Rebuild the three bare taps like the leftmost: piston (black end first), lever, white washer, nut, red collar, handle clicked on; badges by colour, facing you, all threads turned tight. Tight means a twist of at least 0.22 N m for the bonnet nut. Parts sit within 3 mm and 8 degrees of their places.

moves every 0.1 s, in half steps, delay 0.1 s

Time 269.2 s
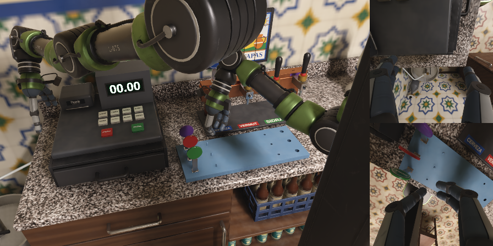C537 R518655440499600507562495578019t500482646i512517646m488517646e591619392 L381636445500600500509500400126t500575645i512426647m488426647e443565404

R438528446500482500500
hold
R491504489
hold
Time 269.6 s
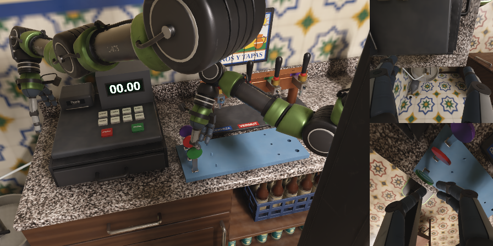C537 R507659432499600507553495584019t500482646i512517646m488517646e586618391 L381636445500600500509500400126t500575645i512426647m488426647e443565404

hold
hold
R504510498
R504524498
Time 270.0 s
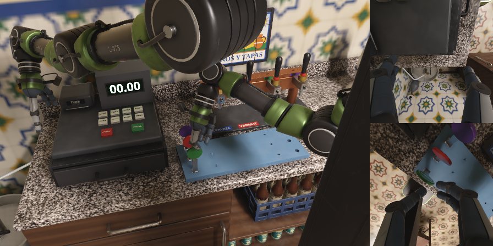C537 R507659432498600507553495584019t500482646i512517646m488517646e586618391 L381636445500600500509500400126t500575645i512426647m488426647e443565404

R504536498
R504540498
R504538498
R504532498t500504500i500497500m500497500
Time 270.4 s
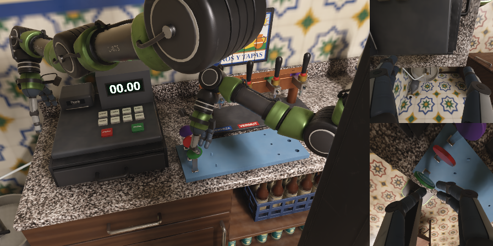C537 R507665432499600507553495584019t500482646i512517646m488517646e586618390 L381636445500600500509500400126t500575645i512426647m488426647e443565404

R504522498t500505500i500496500m500496500
R504512498t500505500
Rt500505500i500496500m500496500
Rt500505500i500496500m500496500
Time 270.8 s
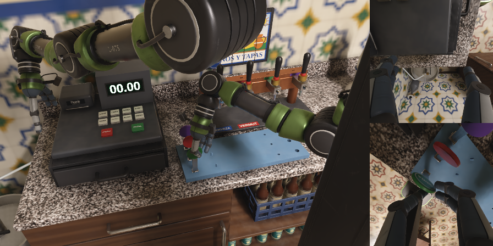C537 R508669432499600507553495584011t500487646i512514646m488514646e587618390 L381636445500600500509500400126t500575645i512426647m488426647e443565404

Rt500505500i500496500m500496500
Rt500505500i500496500m500496500
Rt500505500i500496500m500496500
Rt500501500i500500501m500496500
